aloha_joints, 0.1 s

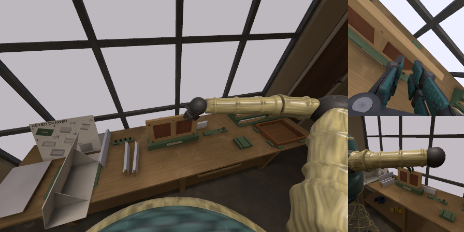R joints 99 52 76 126 56 70 46, 719 -150 1151, 57 6 -82, 50 -82 29, 20. Torso joints 822. Base. Head -5 41. Camera 134 -8 1679, 75 -6 -66, -8 -100 0
[1.727, 0.900, 1.326, 2.194, 0.983, 1.223, 0.807, 0.17, 0.822, 0.000, 0.000, 0.000, -0.079, 0.714]

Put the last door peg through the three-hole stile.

[1.776, 0.945, 1.286, 2.120, 1.122, 1.250, 0.509, 0.20, 0.823, 0.000, 0.000, 0.000, -0.082, 0.715]
